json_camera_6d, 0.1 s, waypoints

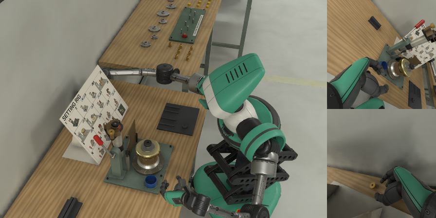R -438 -10 1916, -5 98 -17, -99 -3 17, 19, tips 15 23 124, 15 71 125, 6 43 75, -10 41 66, -21 39 60. L 35 292 1431, -1 -42 91, 86 -47 -21, 38, tips 15 -20 124, 23 -73 125, 6 -73 125, -10 -40 66, -21 -39 59. Base. Camera 1321, 1 -74 -67
{"right": {"position": [-0.438, -0.010, 1.916], "rotation": [-0.159, -0.175, -0.972, -0.986, -0.025, 0.165], "gripper": 0.019, "thumb": [0.015, 0.023, 0.124], "index": [0.015, 0.071, 0.125], "middle": [0.006, 0.043, 0.075], "ring": [-0.010, 0.041, 0.066], "little": [-0.021, 0.039, 0.060]}, "left": {"position": [0.035, 0.292, 1.431], "rotation": [-0.516, -0.777, -0.362, 0.857, -0.470, -0.212], "gripper": 0.038, "thumb": [0.015, -0.020, 0.124], "index": [0.023, -0.073, 0.125], "middle": [0.006, -0.073, 0.125], "ring": [-0.010, -0.040, 0.066], "little": [-0.021, -0.039, 0.059]}, "base": [0.000, 0.000, 0.000]}

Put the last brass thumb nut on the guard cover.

{"right": {"position": [-0.442, -0.002, 1.913], "rotation": [-0.153, -0.172, -0.973, -0.986, -0.034, 0.161], "gripper": 0.020, "thumb": [0.016, 0.023, 0.125], "index": [0.015, 0.071, 0.125], "middle": [0.006, 0.044, 0.075], "ring": [-0.010, 0.041, 0.067], "little": [-0.021, 0.039, 0.060]}, "left": {"position": [0.035, 0.292, 1.431], "rotation": [-0.525, -0.773, -0.357, 0.851, -0.474, -0.226], "gripper": 0.037, "thumb": [0.015, -0.020, 0.124], "index": [0.023, -0.072, 0.125], "middle": [0.006, -0.073, 0.125], "ring": [-0.010, -0.040, 0.065], "little": [-0.021, -0.039, 0.059]}, "base": [0.000, -0.001, 0.001]}
